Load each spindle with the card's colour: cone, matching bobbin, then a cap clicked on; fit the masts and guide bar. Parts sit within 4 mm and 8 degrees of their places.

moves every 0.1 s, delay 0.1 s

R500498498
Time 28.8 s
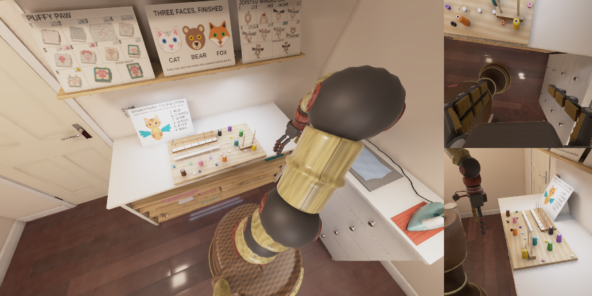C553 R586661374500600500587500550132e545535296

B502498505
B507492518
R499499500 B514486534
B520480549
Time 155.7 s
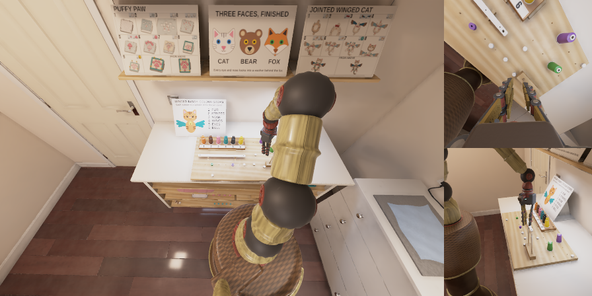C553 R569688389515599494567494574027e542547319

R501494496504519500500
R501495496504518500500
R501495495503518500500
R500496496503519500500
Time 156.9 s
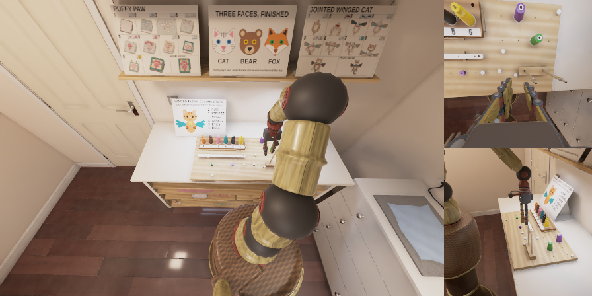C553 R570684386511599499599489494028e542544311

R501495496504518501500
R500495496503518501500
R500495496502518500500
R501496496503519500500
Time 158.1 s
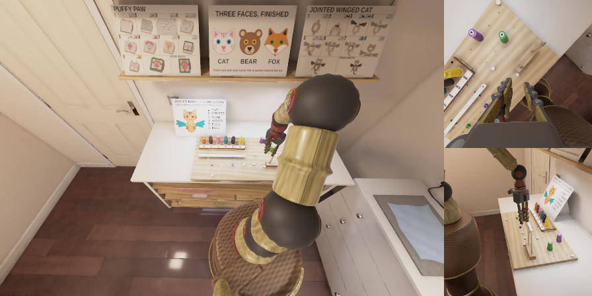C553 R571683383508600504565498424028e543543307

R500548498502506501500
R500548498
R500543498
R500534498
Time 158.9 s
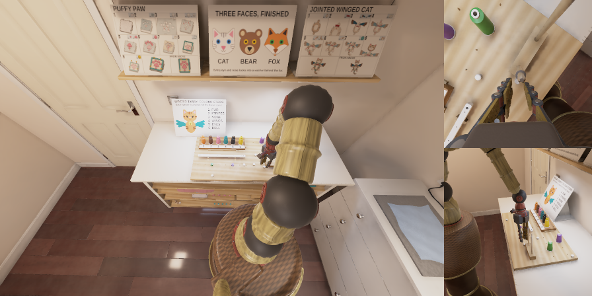C553 R571715382507600505555500417028e549558324

R500502498
R500500499
hold
hold
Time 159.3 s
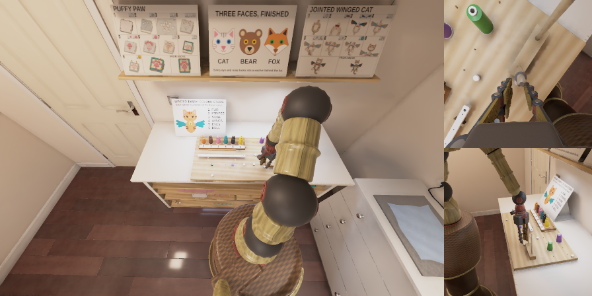C553 R572717382507600505555500417028e550559326

hold
R500500498501498498500
R500502499502496496500
R500505499503495495500
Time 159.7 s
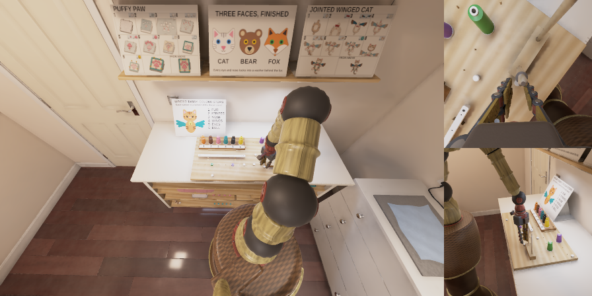C553 R572718382509599506557500418028e549559325

R500507500504494495500
R499510499
R499509499
R500505499
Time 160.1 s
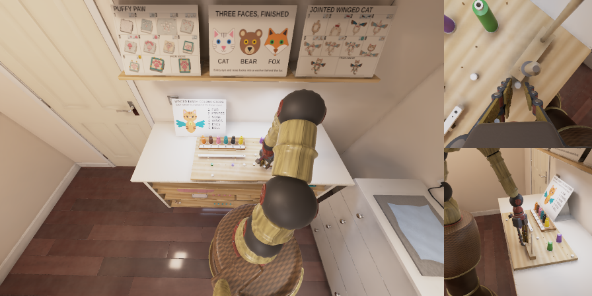C553 R572722382514599510562500422028e548562326

hold
R500498498
R500498498501499500472
hold
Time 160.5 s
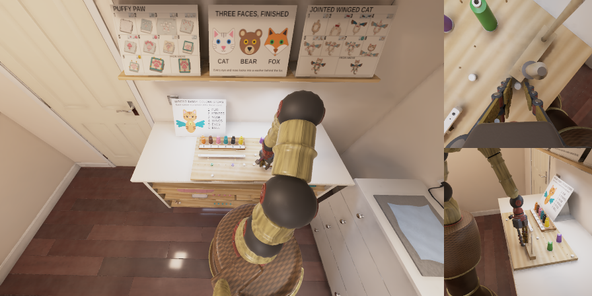C553 R572723382514599510562500422028e548563327

R499499498500500500500
hold
R500498499
R500498499
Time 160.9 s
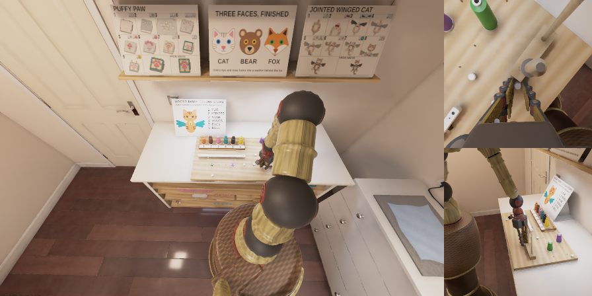C553 R572723382514598511562500422017e548563327

hold
hold
hold
hold
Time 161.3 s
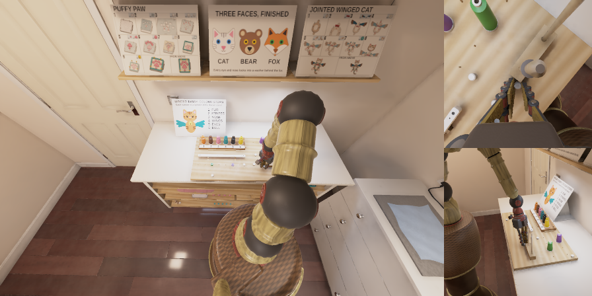C553 R572723382514599511562500422016e548563327

R499497499
R497490500
R492484503500498500500
R478482509500495500500
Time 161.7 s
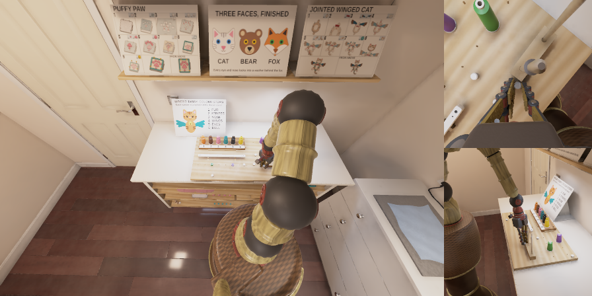C553 R570720383513598511563500423016e547561325

R464485516500492500500
R455486520499490501500
R452487521499489501500
R452486522500489501500
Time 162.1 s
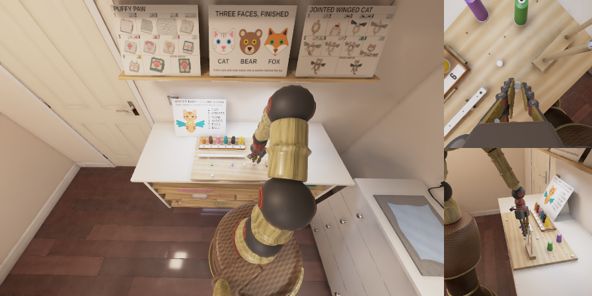C553 R555714390512599512572499430016e540559326

R452486521500489501500
R452485522500488502500
R451485522500488502500
R452486522500489501500
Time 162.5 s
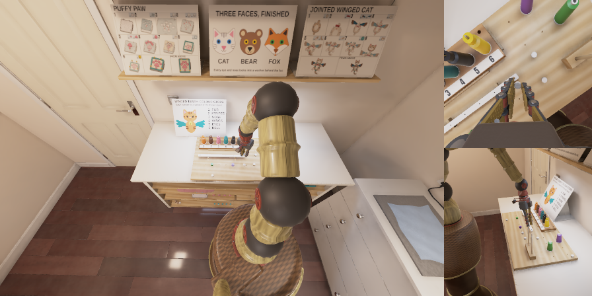C553 R535709400510599513583499444016e531557327

R452486522500489501500
R451486522500489501500
R451485522500489501500
R452485522501489501500
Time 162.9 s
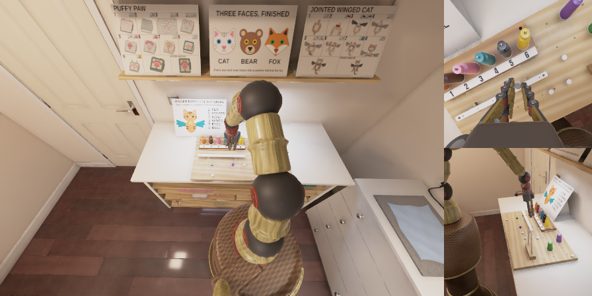C553 R514703410508599514591499458016e522558330

R452486522501489501500
R452486521501489501500
R452486522501489501500
R452485522501488501500
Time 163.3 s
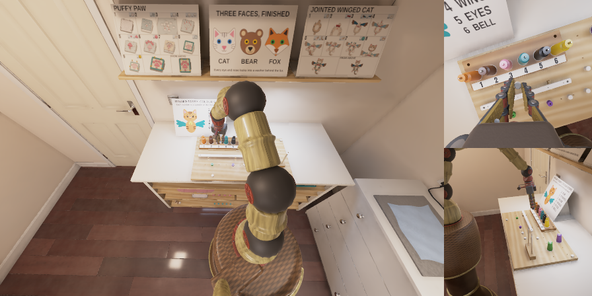C553 R493698420505599515596499473016e513560333

R453486522500489501500
R456488520501490501500
R459490519501490501500
R467494515501492501500
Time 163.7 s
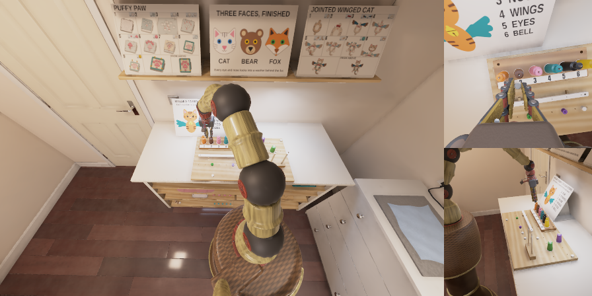C553 R471692430502599516600500491016e503565338

R477498511501494500500
R487502506
R493503503501498501500
R498503500
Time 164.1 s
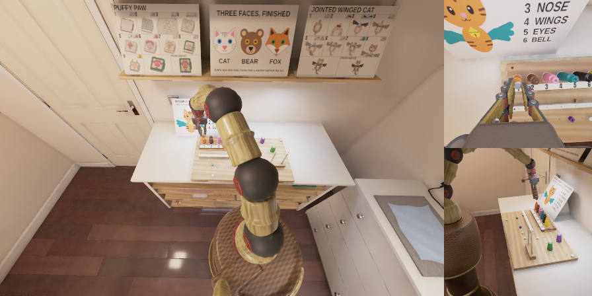C553 R464693434501599517600499497016e500568340

R501501499
R501500499
hold
hold
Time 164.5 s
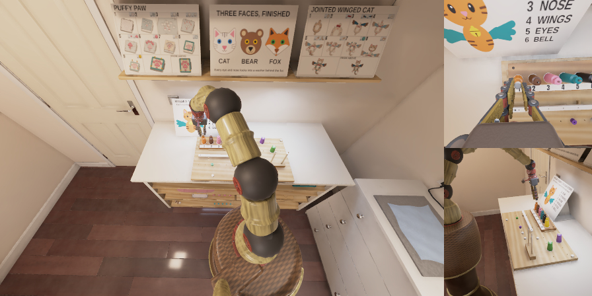C553 R463694434500598517600500498016e499569340

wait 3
R502498499
R503498500
hold
hold
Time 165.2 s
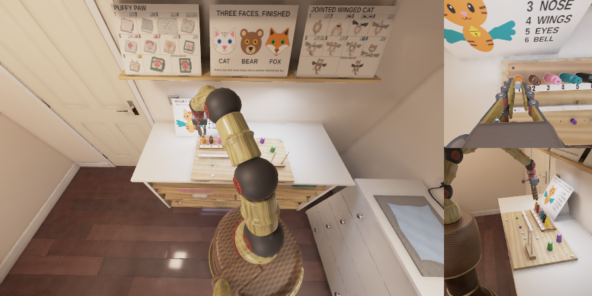C553 R464694434500598517600500498016e499569341

hold
R501503498
R500508498
R500510498
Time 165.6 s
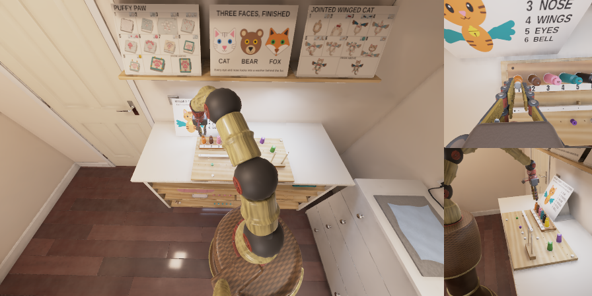C553 R464695434500599517600500498016e499569341

R500509499
R501508499
R502507498
R503505498
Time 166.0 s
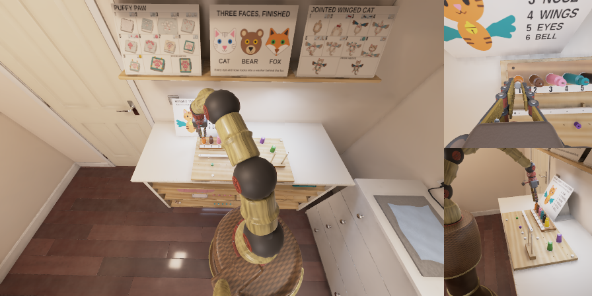C553 R463699435500598518600500498016e499571342

R503504498
R503500499
R503497499
R503496498
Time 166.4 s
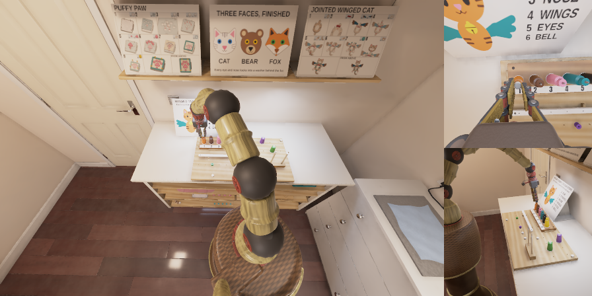C553 R463699434500598518600500498016e499572342

hold
R502496499
hold
R501498499
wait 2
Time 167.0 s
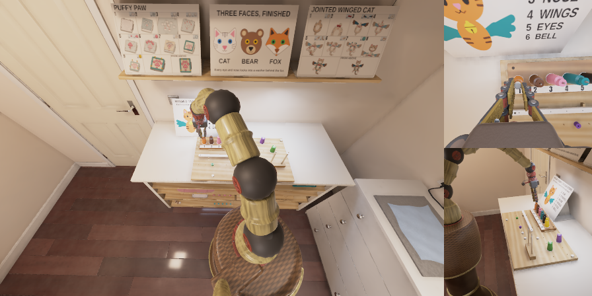C553 R463699434500598517600500498016e499571342

hold
R501498499
hold
hold
hold
R501498499500500500512
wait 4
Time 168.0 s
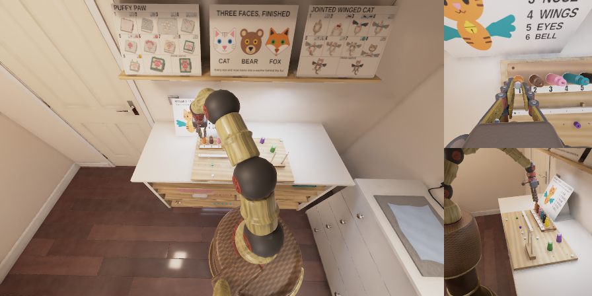C553 R463699434500598517600500498022e498571342

hold
hold
R502493498
R503484496
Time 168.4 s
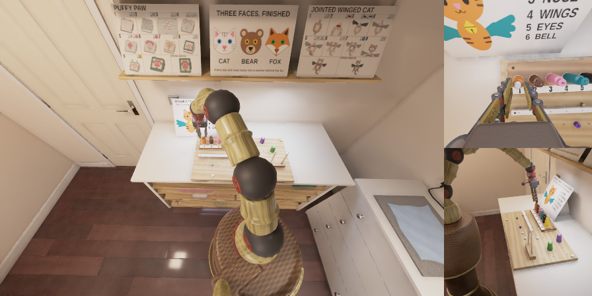C553 R463699434500598517600500498028e498571342

R506483484499500500500
R510491467497500500500
R513502455497500500500
R514510451496500500500
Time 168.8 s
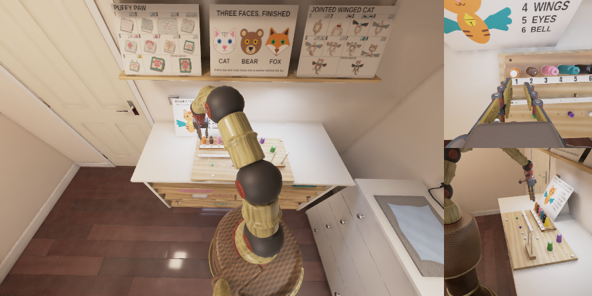C553 R466695424500599515600500498028e501565337

R515514450496500500500
R515515451496500500500
R515515450495500500500
R515515449495500500500
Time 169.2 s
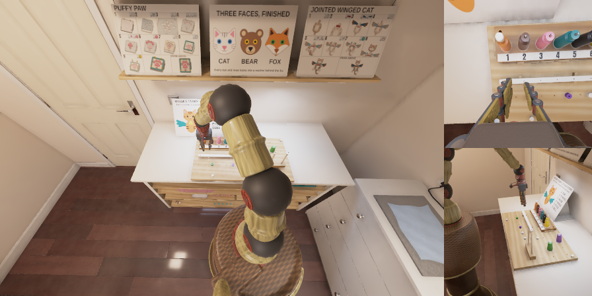C553 R472701404500599510600500498028e503559329

R515515450496500500500
R515515450496501500500
R515515452496501500500
R514515456496500500500
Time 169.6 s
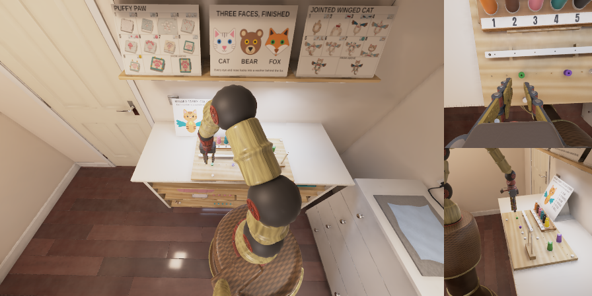C553 R478708382500600505600500497028e505556322

R511514464496500500500
R508512473497500500500
R505509484
R504507490
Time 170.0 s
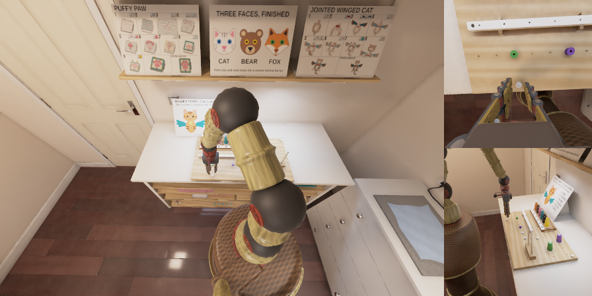C553 R481715368500600501600500497028e506556319

R503505495499500500500
R502503498
hold
R501499499
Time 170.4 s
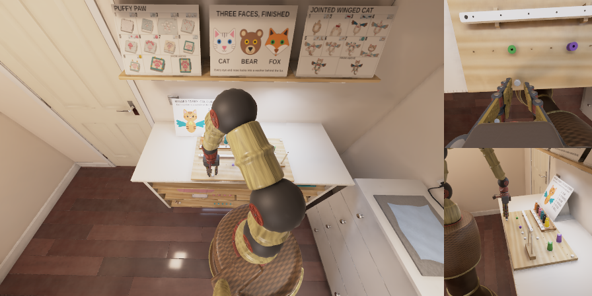C553 R482717367500600500600500497028e505557320

R501498499
hold
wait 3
R501499500
hold
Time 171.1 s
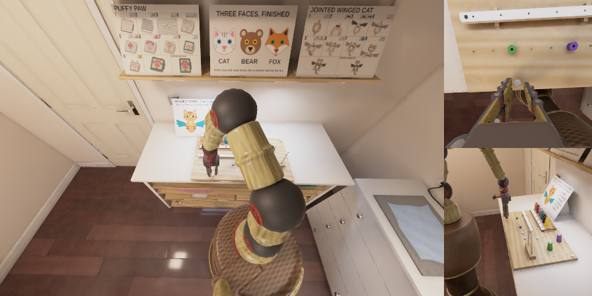C553 R482717367500600500600500497028e505557320

hold
R501500500
R501506500
R501512500
R501513500
